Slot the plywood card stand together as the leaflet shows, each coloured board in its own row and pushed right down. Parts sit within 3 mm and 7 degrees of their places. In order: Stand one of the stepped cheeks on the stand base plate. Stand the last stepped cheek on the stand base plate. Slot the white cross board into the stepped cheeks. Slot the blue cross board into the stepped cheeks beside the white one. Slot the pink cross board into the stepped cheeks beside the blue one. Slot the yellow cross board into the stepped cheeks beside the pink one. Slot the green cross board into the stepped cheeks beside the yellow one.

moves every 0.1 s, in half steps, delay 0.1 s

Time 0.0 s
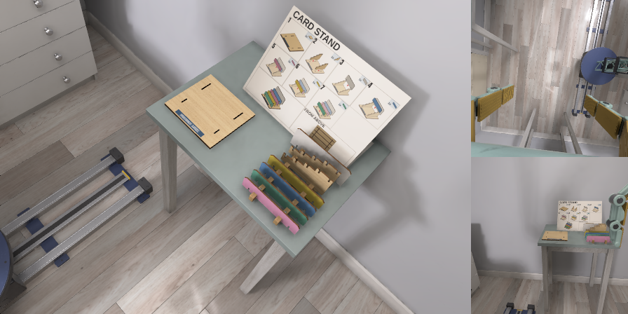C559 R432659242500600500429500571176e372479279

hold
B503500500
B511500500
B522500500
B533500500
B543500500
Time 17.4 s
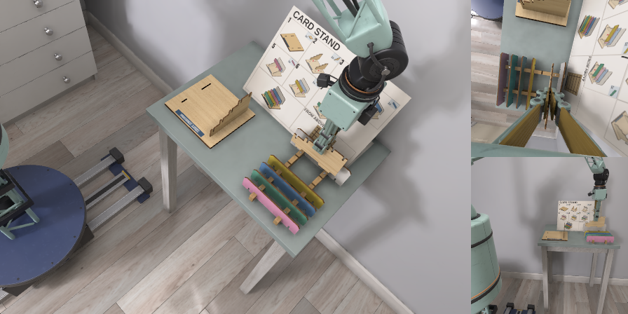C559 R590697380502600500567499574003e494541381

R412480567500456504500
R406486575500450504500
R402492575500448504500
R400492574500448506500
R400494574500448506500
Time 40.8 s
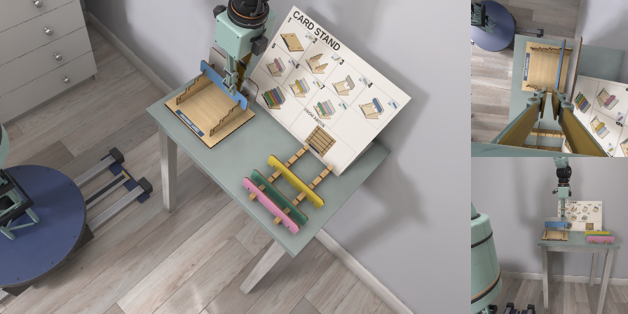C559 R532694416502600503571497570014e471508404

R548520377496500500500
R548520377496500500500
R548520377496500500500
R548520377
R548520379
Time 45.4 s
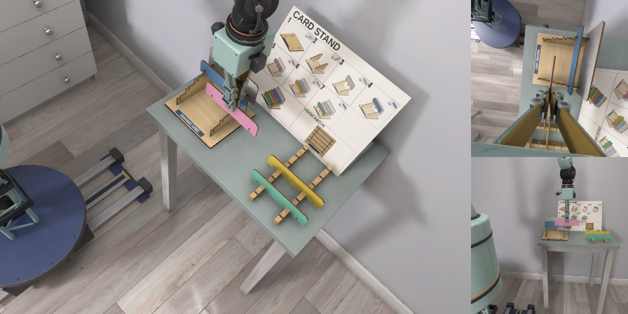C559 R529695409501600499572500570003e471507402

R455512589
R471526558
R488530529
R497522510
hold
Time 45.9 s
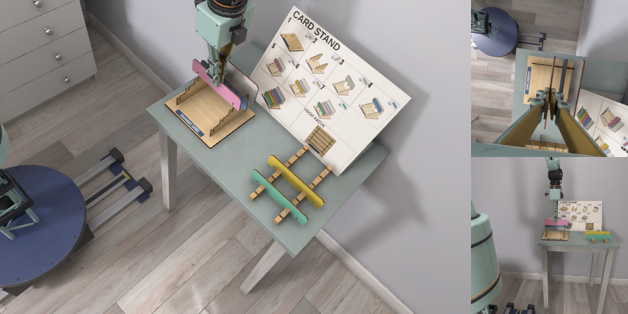C559 R519698428500600499572501570003e468508416

hold
hold
hold
hold
hold
R500512498
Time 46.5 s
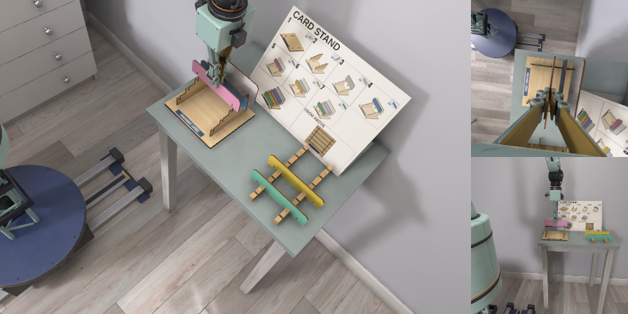C559 R519699429500600501572500570003e469509415

R500522498
R500532498
R500530500
R500528500
R500522500
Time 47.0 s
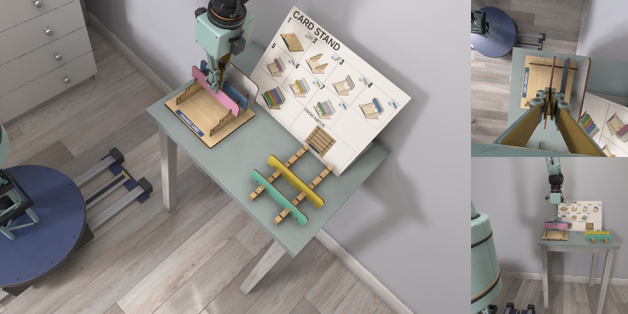C559 R519706428499600500572500570003e472513416

R500518500
R500516500
hold
hold
hold
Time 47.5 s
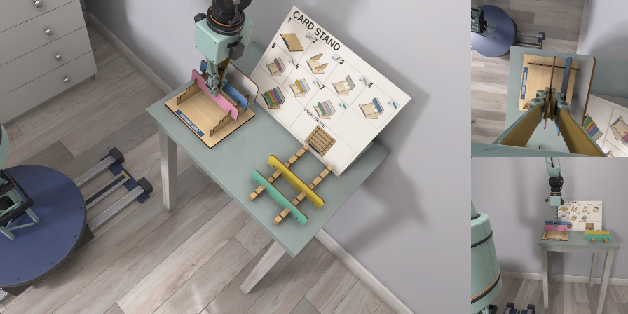C559 R519709428500600501572500570003e475516416

hold
hold
R500502500500500500510
R500502500500500500508
hold
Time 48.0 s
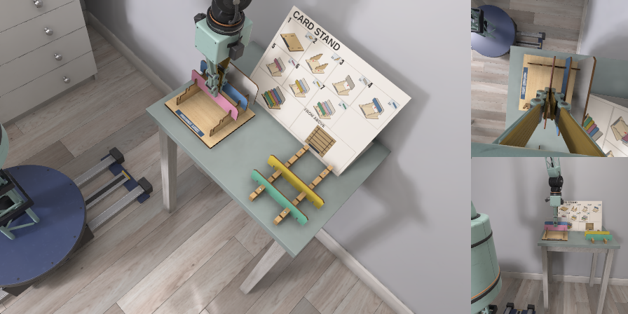C559 R519709428500600500572500570003e475516416

hold
hold
R500488500
R500474500
R504456496
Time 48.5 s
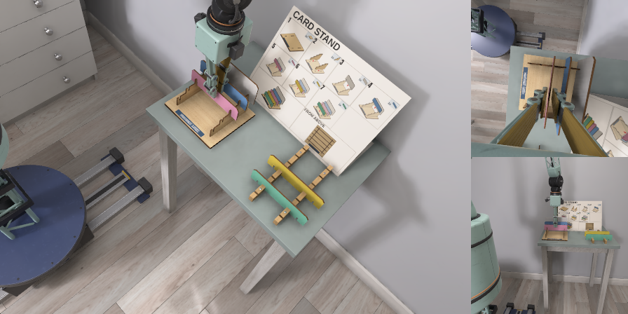C559 R519708428500600500572500570014e474515416

R511444487
R533450466
R555470442
R576494422
R583506412
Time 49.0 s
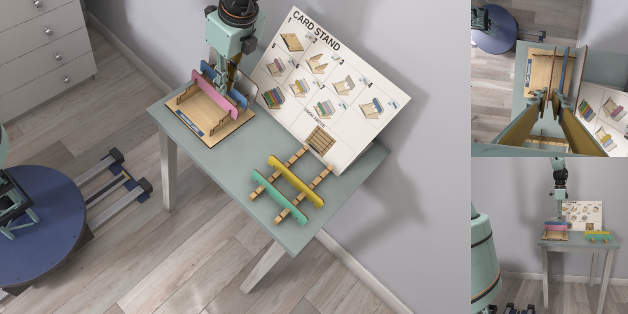C559 R525697422500600500572500570014e471509410

R585512410
R585516410498500498500
R587516409
R585514408
R585514408498498496500
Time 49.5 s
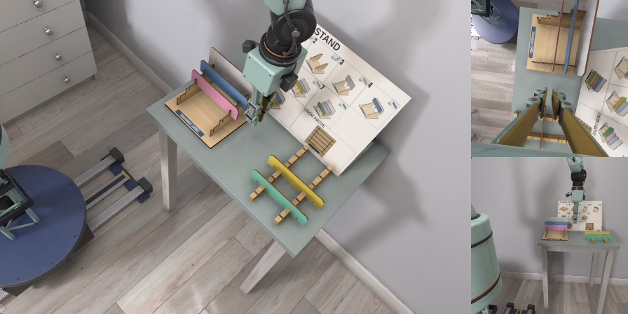C559 R549700397498600501571501570014e481519393

R585516410
R585516410
R585518410
R577526418
R568538431
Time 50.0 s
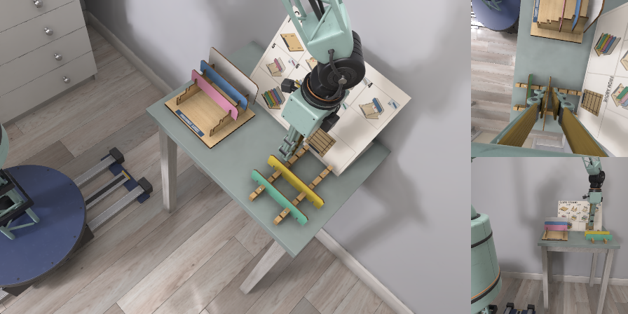C559 R571704374498600501571501571014e490533378

R546544453
R524542476
R507526492
hold
hold
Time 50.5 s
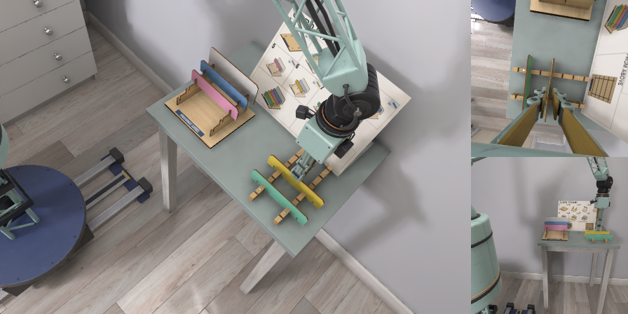C559 R579713365499600501571500571014e496545371

hold
hold
R502518500
R502534498
R502542498
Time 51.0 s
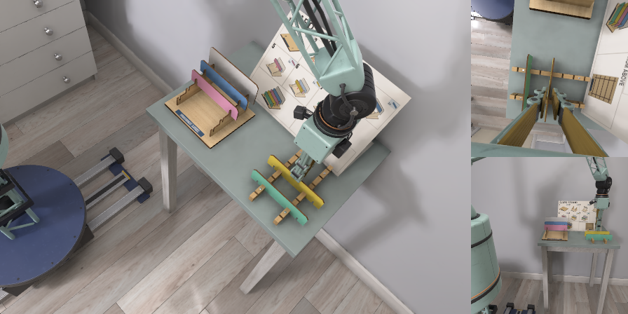C559 R579714365500600500571500571014e496545372

R500532500
R500516500
hold
hold
R500500500500500500486
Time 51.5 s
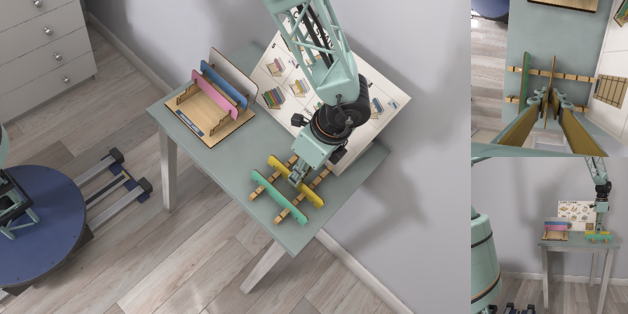C559 R579720365500600500571500571014e498550371

hold
hold
hold
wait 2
R500484500
R498468502
